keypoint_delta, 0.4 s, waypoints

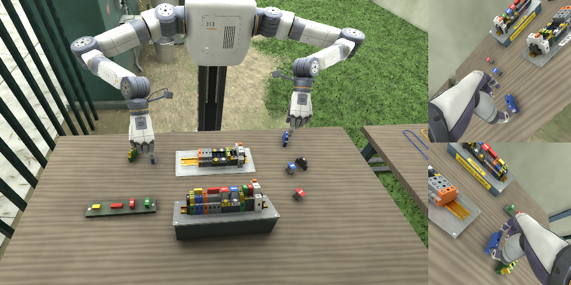R -190 635 551, 0 100 0, 24 0 -97, 21, tips 15 21 124, 15 71 125, 6 43 71, -10 40 63, -21 39 57. L 323 602 671, 0 100 0, 12 0 99, 41, tips 15 -9 124, 15 -85 125, 6 -43 74, -10 -40 66, -21 -39 60. Base. Camera 693, 4 72 69, 100 -5 0

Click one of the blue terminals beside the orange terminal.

R590480500503500486497500514t501514498i502486497m500500496r500500496l500500497 L501499500500501505499500496t499500500i500499500m500500500l500500500 B500500500
